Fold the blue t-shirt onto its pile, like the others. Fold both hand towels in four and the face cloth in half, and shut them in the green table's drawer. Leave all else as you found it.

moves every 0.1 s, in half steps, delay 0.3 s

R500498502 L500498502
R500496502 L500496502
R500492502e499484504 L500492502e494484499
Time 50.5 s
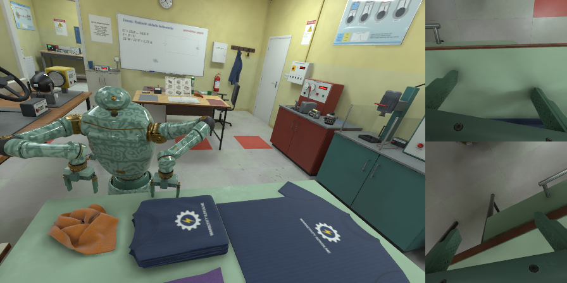C524 R365665430500600500600500503110e293614433 L463666436500600501600500503110e503582489

R500484500e499470506 L500484502e490468500
R500476502498500500500e500460510 L500476502498500500500e486458500
R500472502e500456512 L500470502e486454502
R500464502e499448516 L500464502e486450502
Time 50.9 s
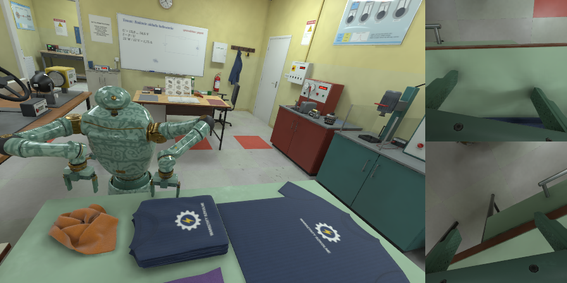C524 R365664430500600500600500503110e293613433 L463664436500600501600500503110e503580489

R500458502e501444518 L500458502e486446502
R500452502e501440520 L500454502e485442504
R500448502e503436521 L500448500e485440506
R500446500e503436521 L500446500e485440507
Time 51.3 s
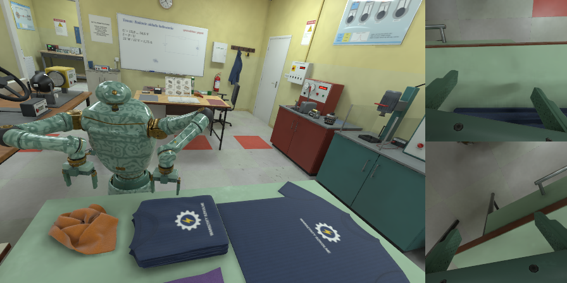C524 R365658431500600500600500503110e293604435 L463658437500600500600500503110e500571489

R500448502e503440519 L500448502e486444508
R500458502e503450517 L500458502e489452504
R500462502e503454517 L500462500e491456503
R500460500e503452517 L500460500e491454503
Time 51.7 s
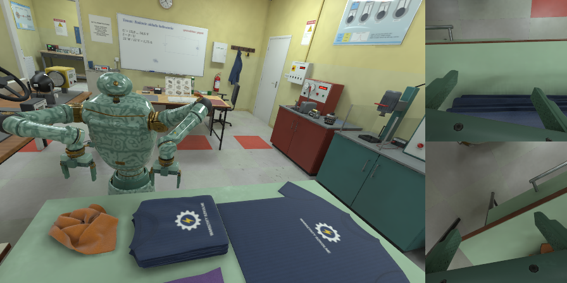C524 R365647431500600500600500503110e294590440 L463647437500600500600500503110e496558490

R500456500498500500500e503448517 L500456502e491452505
R500454502e503448517 L500454502e491452507
R500458502e503452517 L500458502e491456505
R500456500e504450515 L500458500e491456505
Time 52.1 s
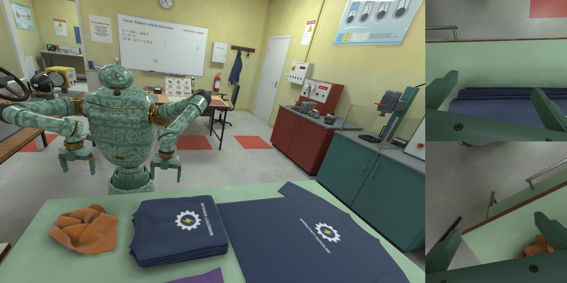C524 R365638431500600500600500503110e294579443 L463638437500600500600500503110e494548491

R500460500e504456515 L500460500e493458505
R500458502e504454515 L500458500e493458505
R500458502e504452515 L500456502e493456505
R500458500e504452515 L500458502e493456505
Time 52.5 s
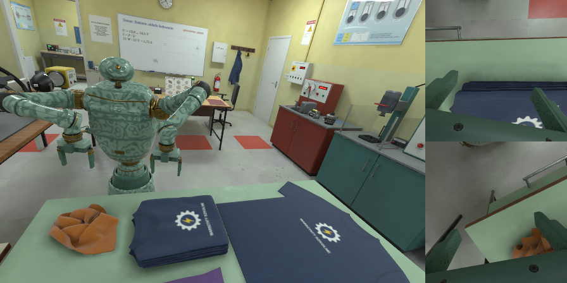C524 R365629431500600499600500503110e295569447 L463629437500600500600500503110e492538492

R500460500e504454513 L500460502e493458503
R500460502e504454513 L500460500e493458503
R500454502e504452513 L500456500e493456505
R500454500e504452513 L500454500e493456505
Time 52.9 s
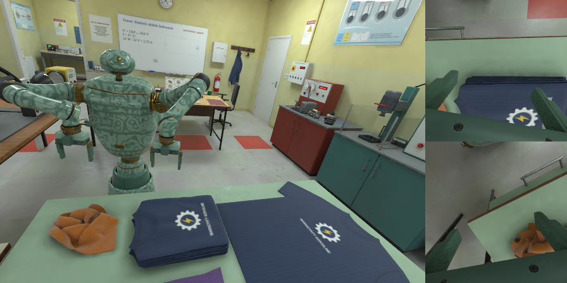C524 R365620431500600499600500503110e296559450 L463621437500600500600500503110e490529492

R500458500e506454513 L500456502e493458503
R500458502e504452513 L500456500e493456503
R500456502e504452513 L498458502e493456503
R500458500e504454511 L498458500e493458503
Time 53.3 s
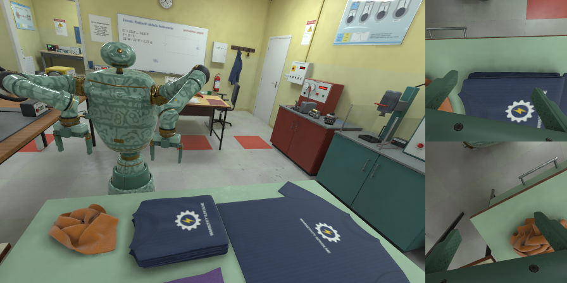C524 R365611431500600499600500503110e297549453 L463611437500600500600500503110e489520493

R500460500e504456511 L500460500e495460503
R500458500e504454511 L500458500e495460503
R500458502e505454509 L500458502e495460503
R500460502e505458509 L500460502e495460503
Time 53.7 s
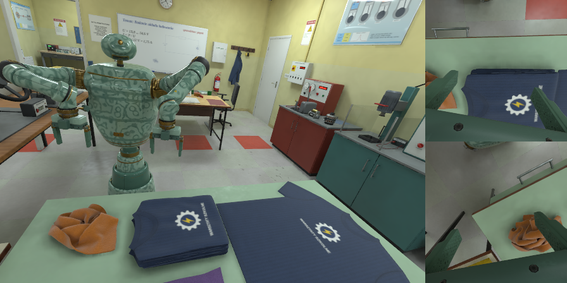C524 R365603431500600499600500503110e298539455 L463603437500600500600500503110e487511493

R500458500e505456509 L500458502e495460503
R500456500e505456509 L500456500e495460503
R500460502e505458509 L500460500e496462501
R500462502502500500500e505458507 L500462500e496462499
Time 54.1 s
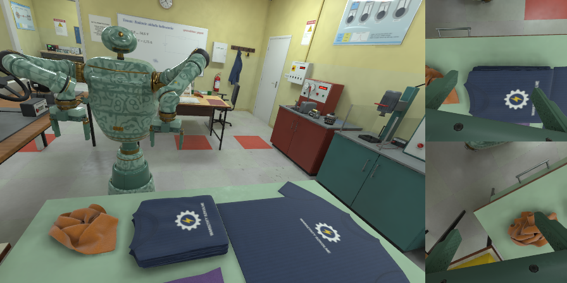C524 R365594431500600499600500503110e299529457 L463594437500600500600500503110e486503494

R498458500e505454507 L500458500e496460501
R500458500e503456507 L500458500e496460501
R500460500e503456507 L500460502e496460501
R500458500e503456507 L500458502e496460501
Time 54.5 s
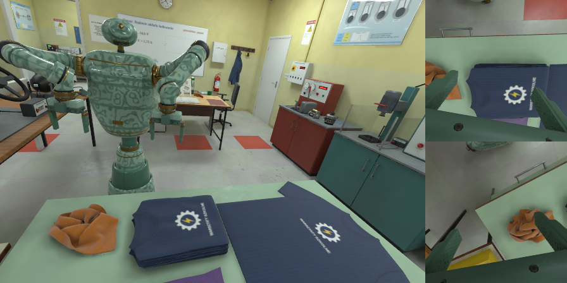C524 R365586431500600500600500503110e300520459 L463586437500600500600500503110e485495494

R500458500e503456507 L500460502e498462502
R500460502e503456507 L500460500e498462500
R500460502e503456507 L500458500e496460499
R500462500e503458505 L500460500e496462499
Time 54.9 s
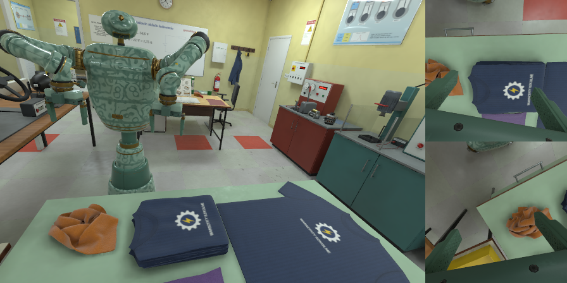C524 R365577430500600500600500503110e301511460 L463577437500600500600500503110e484486495

R500468500e503462505 L500468502e496466497
R500474500e502466502 L500474502e497470495
R500480502e502474502 L500480500e499478496
R500486502e500482502 L500486500e498488498
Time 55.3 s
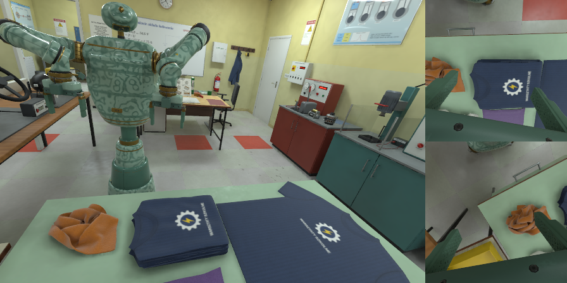C524 R365569430499600500600501503110e302502461 L463569436500600500600500503110e484478495

Re500490502 L500494502502500500500
hold
hold
hold
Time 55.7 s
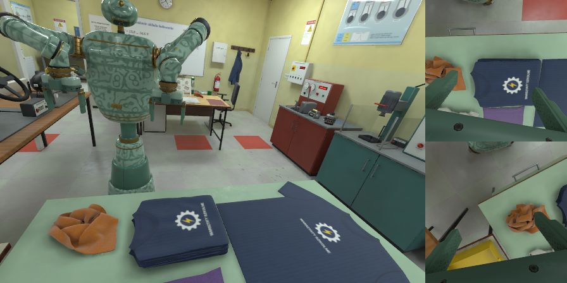C524 R365566430500600500600500503110e302496462 L463566436500600500600500503110e483473494

hold
B500503501
L500498500 B500506501
B500510502
B500513503
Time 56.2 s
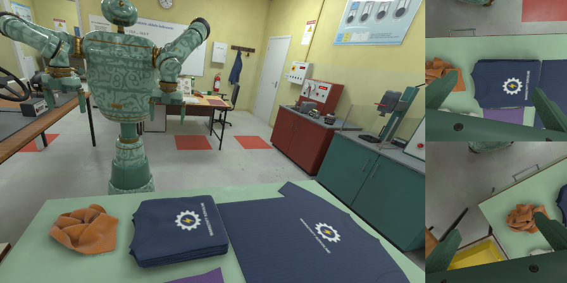C524 R365565430500600500600500503110e302496462 L463566437500600501600500503110e483473494

B499516503
B499520503
B500523504
B500526505
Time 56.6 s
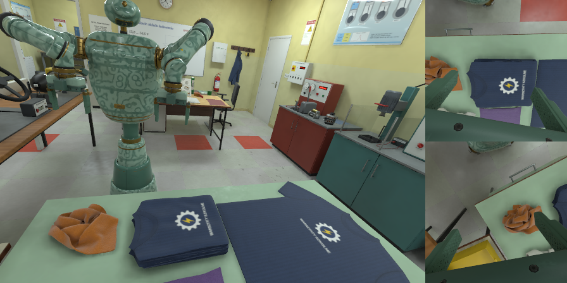C524 R370565430500600500600500504110e306496462 L469566437500600501600500503110e487473495

B499529506
B499532507
B499535507
B499538507
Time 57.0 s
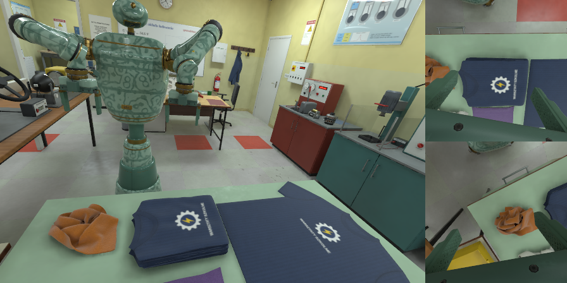C524 R382565431500600500600500505110e317496461 L480566439500600501600500505110e497473497

B499541508
B499543509
B499545509
B499547509
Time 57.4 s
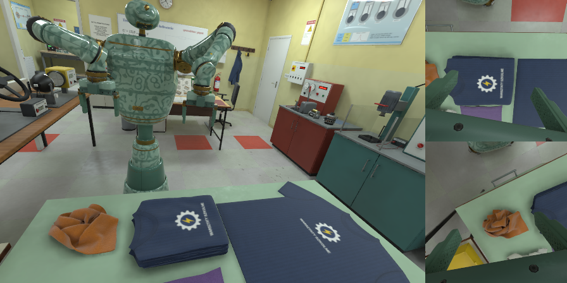C524 R399565432500600500600500507110e333496461 L497566442500600501600500507110e513473500

B499549509
B499551510
B498552510
B498553511
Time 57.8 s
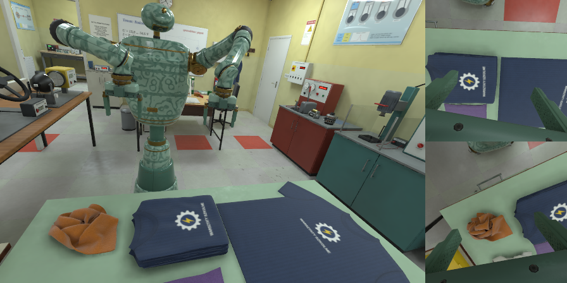C524 R422565434500600500600500510110e354496461 L520566447500600501600500509110e533473505

B499555511
B499556511
B498556511
B498556511
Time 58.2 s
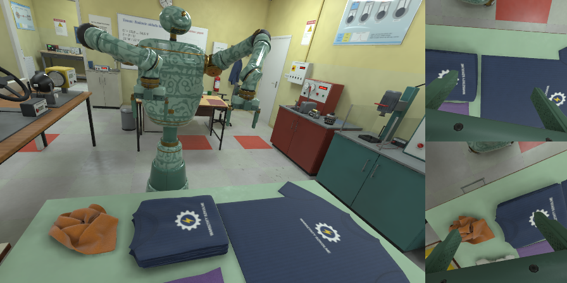C524 R448565437500600500599500513110e379496462 L545566453500600501599500513110e556473511

B499557511
B499557511
B498557511
B498556511
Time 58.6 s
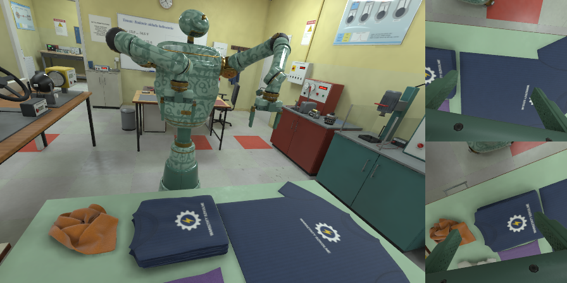C524 R475565441499600500599501516110e405496464 L572566460500600501599500516110e581473519

B498556511
B499555511
B499554511
B499552510
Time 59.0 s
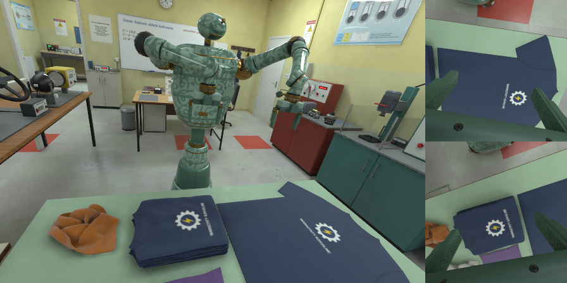C524 R503565446499600500598501519110e432496466 L599566468500600501598500519110e606473527

B498551510
B498550510
B499548509
B499545509
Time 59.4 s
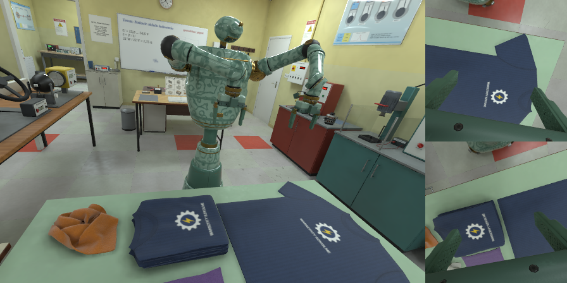C524 R528565451499600500597501522110e458495470 L624566476500600501598500522110e629473536

B499543509
B499541508
B499539507
B499536507
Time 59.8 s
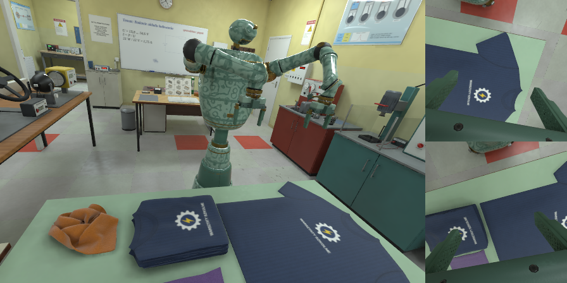C524 R551565457499600500597501525110e480495473 L645566484500600501597500525110e650473544

B499533507
B499530506
B500527505
B500524504
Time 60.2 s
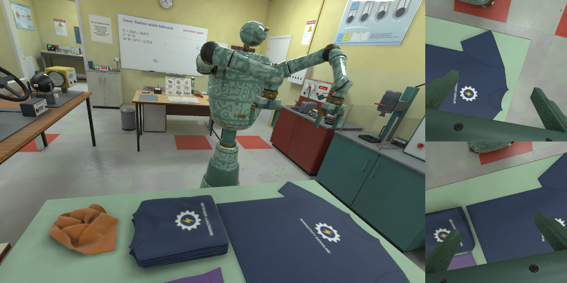C524 R569565462499600500596501527110e498495477 L663566491500600501596500527110e666473551

B499521504
B499518504
B500514503
B500511502
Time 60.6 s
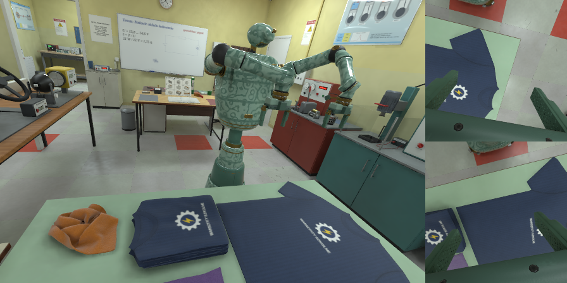C524 R581565465499600500596501529110e511495479 L674566496500600501596500528110e678473557

B500507501
B500504501
hold
hold
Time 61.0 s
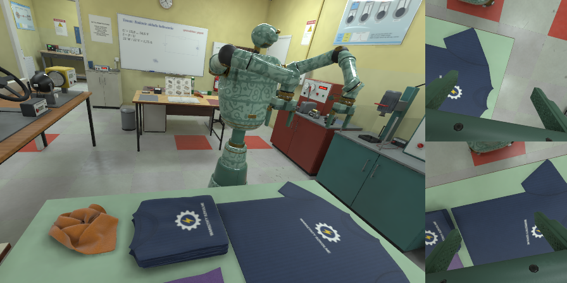C524 R587565467499600500596501529110e518495481 L681566499500600501596500529110e684473560

hold
hold
R500502500 L500502500
R500510502e500508500 L500510502e500510500
R500520502e502516498 L500520502e502522500
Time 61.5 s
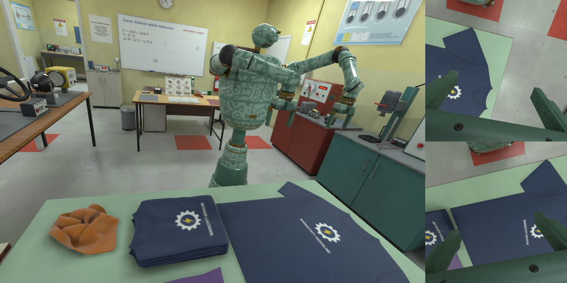C524 R588565467500600500596500529110e519495481 L681566499500600501596500529110e685473560

R500530500e500526498 L500530500e502532500
R500538500e501534496 L500538498e502538498
R500548500e501542494 L500548500e503544496
R498554500e501546494 L500554500e503546494
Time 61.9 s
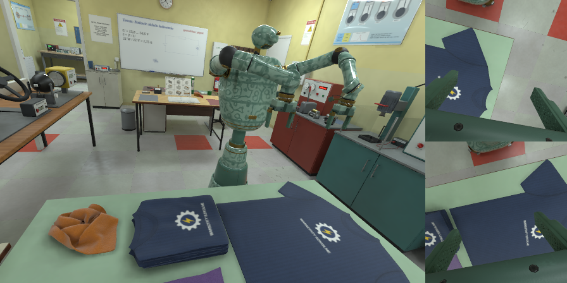C524 R588568467500600500596500530110e519497481 L681568499500600501596500529110e685475560

R500550502e501546494 L500550502e503546494
R500546502e499544494 L498546502e503544496
R500544500e499542494 L498542500e504544499
R498544500e499542494 L500544500e505544497
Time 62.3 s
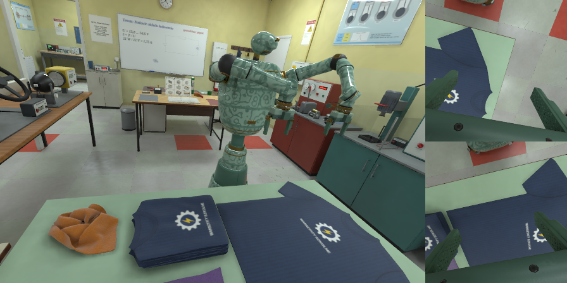C524 R588578467499600500596501529110e519506480 L681578499500600501596500529110e686484559

R498540500e499540494 L500540500e502540498
R500544500e499544492 L500544502e503542496
R500546502e501546492 L500546502e505544497
R500542502e499542492 L500544502502500500500e505542497
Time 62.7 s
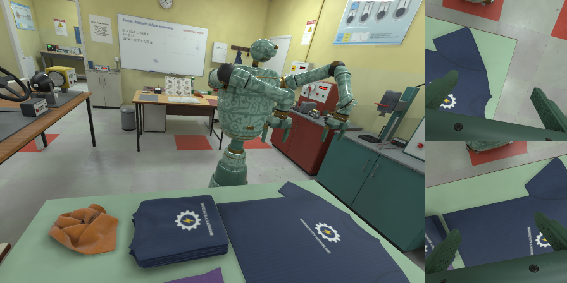C524 R588588467500600500596500529110e519515479 L681588499500600501596500529110e687493559

R500542500e499540492 L500540500e505540497
R500540500502500500500e501540492 L500538500e505538497
R500538500e501538492 L500538502e504536499
R500538502e499538492 L500540502e504536499
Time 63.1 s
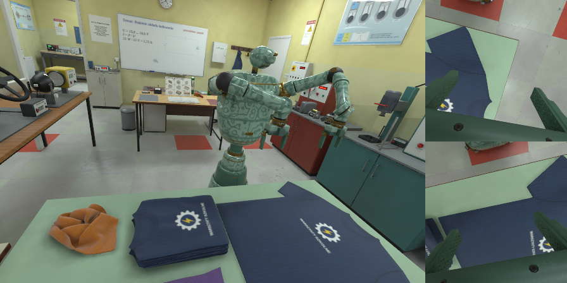C524 R588597467500600500596501529110e519524477 L681598499500600501596500529110e687502558

R498536502e498538489 L498538500e504536499
R500536500e500536490 L498536500e504536499
R500538500e500538490 L500538502e504536499
R500540502e500540490 L500540502e504536499
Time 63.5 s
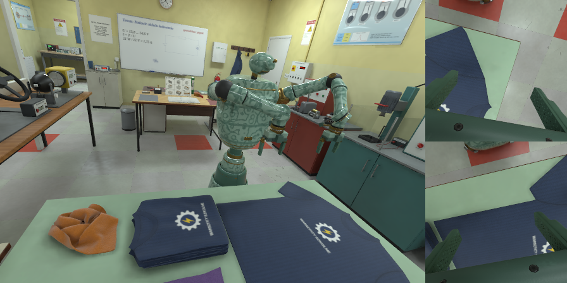C524 R588606467499600501596500529110e519532475 L681606499500600502596500529110e688510557

R500540502e500538490 L500540500e505536497
R500538502e500536490 L500536500e504534499
R498534502e498536489 L500534502e504534501
R498528502498500500500e498534489 L498528502e503532505
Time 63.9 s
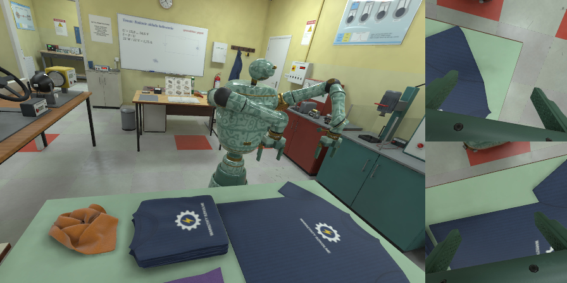C524 R588614467499600501596500530110e519541473 L681615499500600502596500529110e689518557

R500520500e497526491 L498520502498500500500e503526505
R500510500 L500510502e501512504
R500502502 L500502502
hold
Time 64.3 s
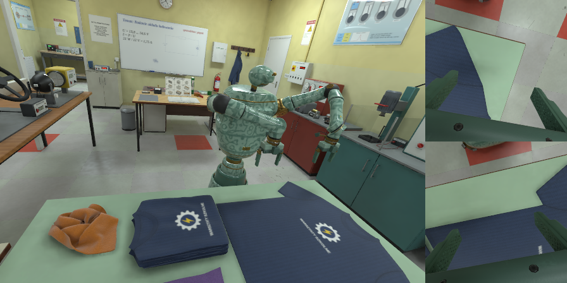C524 R588622467499600500596500529110e519548470 L681622499500600502596500529110e690525557

hold
hold
hold
hold
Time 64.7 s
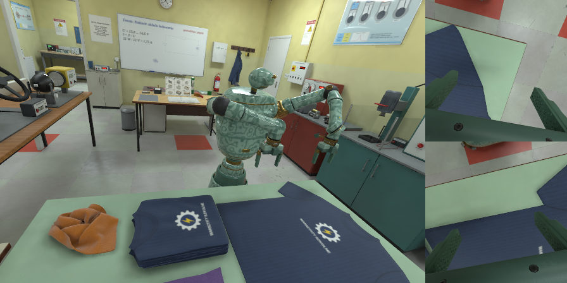C524 R588623467500600500596500529110e518550470 L681623499500600501596500529110e690527558

L504498499498500500500
L511498496496500497500
L519496493493502495500
L528494491489502492500
L537490488486502489500
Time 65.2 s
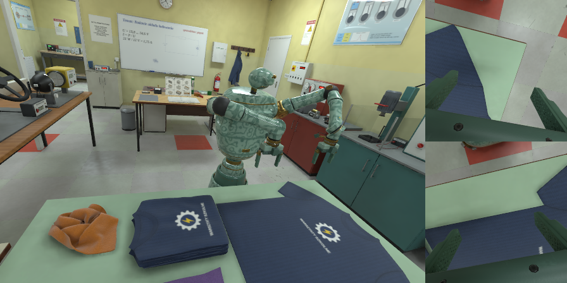C524 R588623467500600500596500529110e519550470 L681623499500600500596500529110e690527558

L545488485484504487500
L552486482480504486500
L556484479476504484500e516512535
L561478478475506481500
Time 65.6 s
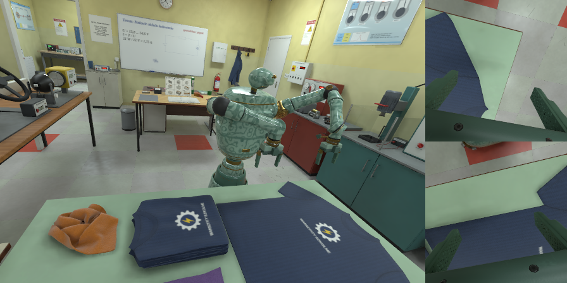C524 R588623467500600500596500529110e519550470 L688621496506599491596496528110e692527562

R500498502 L563474476473508479500
L565470477471510479500
L565468477469510478500
L565464477468512476500
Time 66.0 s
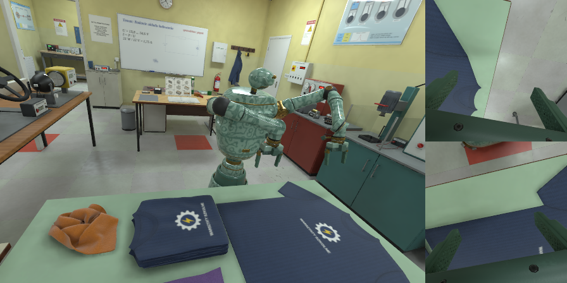C524 R588623467500600500596500529110e519550470 L699618492516596477596490525110e695529567

L561460474466514474500e517528545
L555458475466516474500e517532545
L548458478466518474500e516536547
L544458481464520474500e516544549
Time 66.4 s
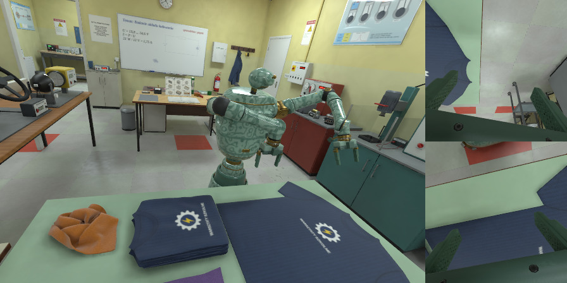C524 R588623467500600500596500529110e518550470 L713612487527585455596481521110e698533577

L538460482464522474500e516554549
L533464485466522474500e516564547
L528472489465522478500e515572545
L521488494465524482500e513586541
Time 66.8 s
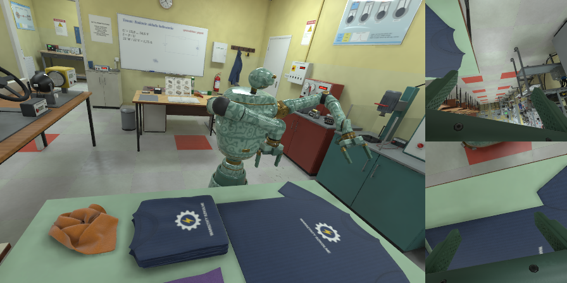C524 R588623467500600500596500529110e518550470 L724602482534562429593466514110e702543589

L510512491465526490500e511598532
L493536485470530497500e511608516
L469558470477534502500e503612496
L438566457483540503500
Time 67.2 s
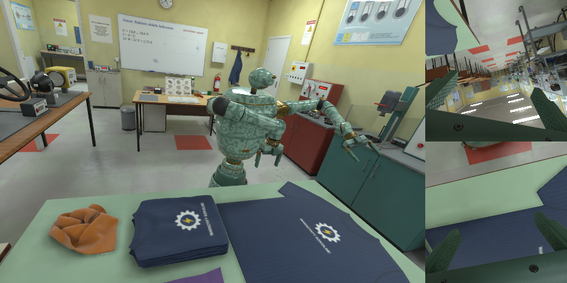C524 R588623467500600500596500529110e519550470 L729598479529541413589456509110e704554596

L408572444487546504500
L381566435491552503500
L357568435498558498500
L340562438501564492500
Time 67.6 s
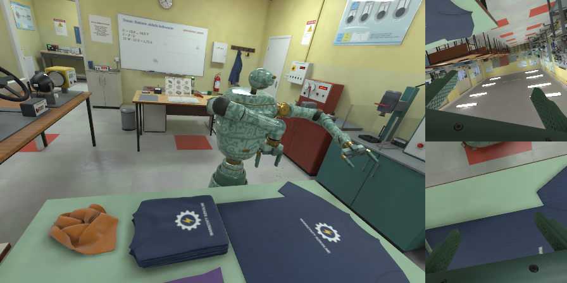C524 R588623468500600500596500529110e519550470 L723609474506524403590456494110e705576595

L335558447506568487500
L336554460511568482500
L348550474514568476500
L368548488518566469500e476480392
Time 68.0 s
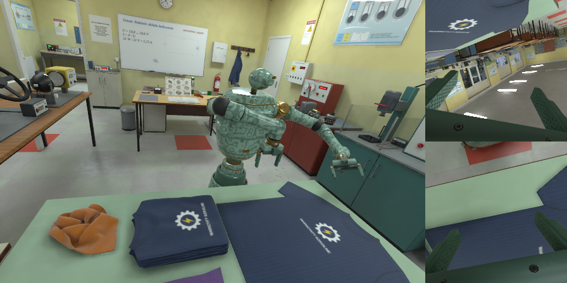C524 R588623467500600500596501529110e519550470 L694623459466521409579454459110e704591579

L393544496521562461500
L424538503524556455500
L456536509529546452500
L492528509531534450500
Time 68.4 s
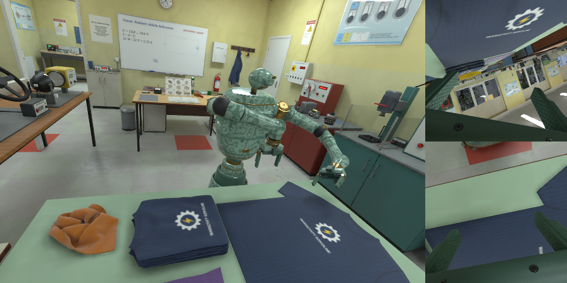C524 R588623467499600500596501529110e519550470 L662634453431538438541450424110e700592557

L525518508533522449500e467434433
L552508507535506447500e467430444
L572496504535490449500e471436456
L585488502530478452500e475444467
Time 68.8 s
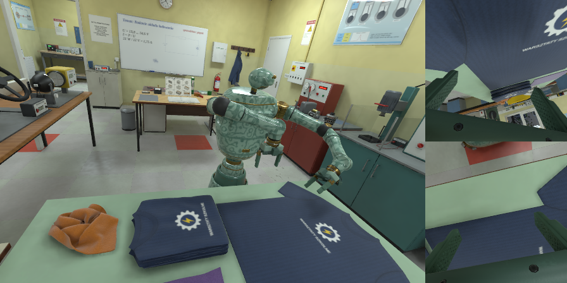C524 R588623467499600500596501529110e519550470 L652642454434570473496460408110e693583538

L589480501526470458500e478450474
L587474501521464461500
L581470504516462466500
L568470504513466472500
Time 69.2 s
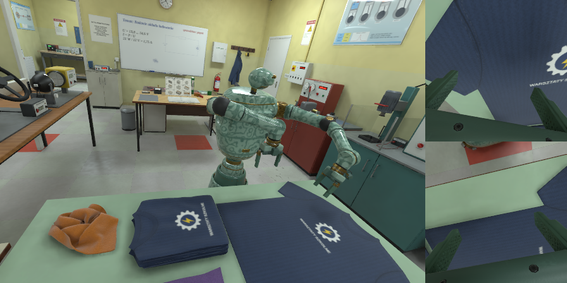C524 R588623467499600500596501529110e519550470 L666642455464593492490487401110e687569529

L556474504508470477500
L542478503505476483500
L530484503502484486500
L518490503501492492500
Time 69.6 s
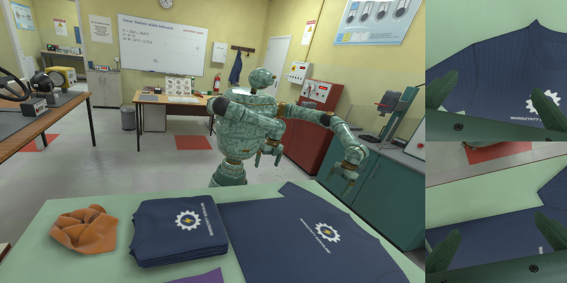C524 R588623467500600500596500529110e519550470 L683636455490599498514500401110e684561526

hold
hold
hold
hold
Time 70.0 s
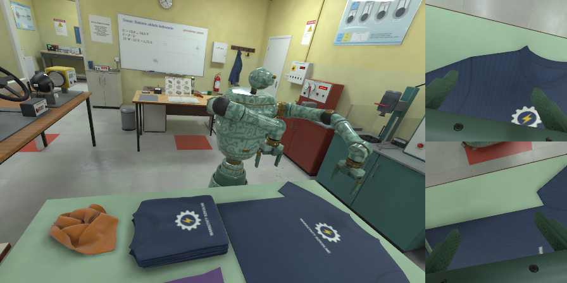C524 R588623467500600500596500529110e519550470 L690632456500600500527500404110e683559525

hold
L498498502
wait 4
R498500500500504500500
R497500495500512500500
R495500491500522500500
